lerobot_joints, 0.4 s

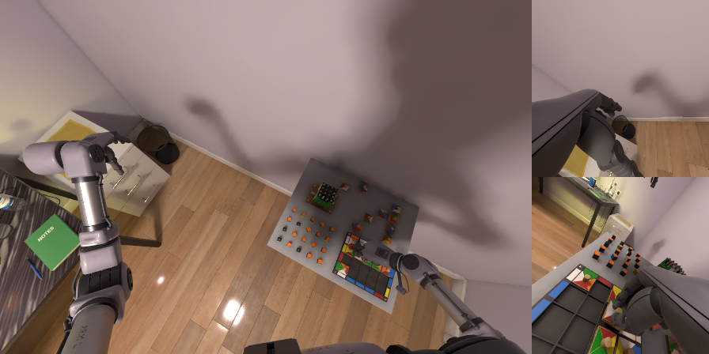R joints -43 44 98 89 -34 -80, 160 -401 43, 0 3 -100, 66 75 2, 4, tips 15 37 124, 21 56 125, 5 56 125, -12 42 56, -28 40 51. L joints 25 25 93 25 -81 1, 593 425 338, 0 0 -100, -100 0 0, 96, tips 15 12 123, 26 -105 124, 5 -106 125, -16 -106 122, -40 -102 103. Torso joints 719. Base. Camera 216 -8 946, 36 -5 -93, -14 -99 0
{"right_j1.pos": -42.8, "right_j2.pos": 43.6, "right_j3.pos": 97.7, "right_j4.pos": 89.3, "right_j5.pos": -33.9, "right_j6.pos": -79.8, "right_grip.pos": 5, "right_thumb_x.pos": 14.9, "right_thumb_y.pos": 36.9, "right_thumb_z.pos": 123.9, "right_index_x.pos": 21.3, "right_index_y.pos": 56.4, "right_index_z.pos": 125.2, "right_middle_x.pos": 5.0, "right_middle_y.pos": 56.1, "right_middle_z.pos": 125.0, "right_ring_x.pos": -11.7, "right_ring_y.pos": 42.1, "right_ring_z.pos": 56.2, "right_little_x.pos": -27.7, "right_little_y.pos": 40.0, "right_little_z.pos": 50.8, "left_j1.pos": 25.3, "left_j2.pos": 25.2, "left_j3.pos": 92.5, "left_j4.pos": 25.0, "left_j5.pos": -80.6, "left_j6.pos": 1.1, "left_grip.pos": 100, "left_thumb_x.pos": 15.0, "left_thumb_y.pos": 12.0, "left_thumb_z.pos": 123.1, "left_index_x.pos": 25.9, "left_index_y.pos": -105.4, "left_index_z.pos": 124.4, "left_middle_x.pos": 5.0, "left_middle_y.pos": -106.2, "left_middle_z.pos": 125.3, "left_ring_x.pos": -16.1, "left_ring_y.pos": -106.4, "left_ring_z.pos": 121.7, "left_little_x.pos": -39.7, "left_little_y.pos": -102.0, "left_little_z.pos": 103.2, "t1.pos": 718.9, "forward.pos": 0.0, "left.pos": 0.0, "turn_left.pos": 0.0}

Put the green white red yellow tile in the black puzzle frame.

{"right_j1.pos": -42.4, "right_j2.pos": 43.5, "right_j3.pos": 97.3, "right_j4.pos": 89.2, "right_j5.pos": -34.9, "right_j6.pos": -79.9, "right_grip.pos": 0, "right_thumb_x.pos": 15.5, "right_thumb_y.pos": 45.8, "right_thumb_z.pos": 121.2, "right_index_x.pos": 21.2, "right_index_y.pos": 52.5, "right_index_z.pos": 124.0, "right_middle_x.pos": 5.0, "right_middle_y.pos": 52.2, "right_middle_z.pos": 123.1, "right_ring_x.pos": -11.6, "right_ring_y.pos": 42.2, "right_ring_z.pos": 56.1, "right_little_x.pos": -27.3, "right_little_y.pos": 39.3, "right_little_z.pos": 51.3, "left_j1.pos": 25.3, "left_j2.pos": 25.3, "left_j3.pos": 92.5, "left_j4.pos": 25.1, "left_j5.pos": -80.6, "left_j6.pos": 1.1, "left_grip.pos": 100, "left_thumb_x.pos": 15.0, "left_thumb_y.pos": 12.0, "left_thumb_z.pos": 123.1, "left_index_x.pos": 25.9, "left_index_y.pos": -105.4, "left_index_z.pos": 124.4, "left_middle_x.pos": 5.0, "left_middle_y.pos": -106.2, "left_middle_z.pos": 125.3, "left_ring_x.pos": -16.1, "left_ring_y.pos": -106.4, "left_ring_z.pos": 121.7, "left_little_x.pos": -39.7, "left_little_y.pos": -102.0, "left_little_z.pos": 103.2, "t1.pos": 718.9, "forward.pos": 0.0, "left.pos": 0.0, "turn_left.pos": 0.0}
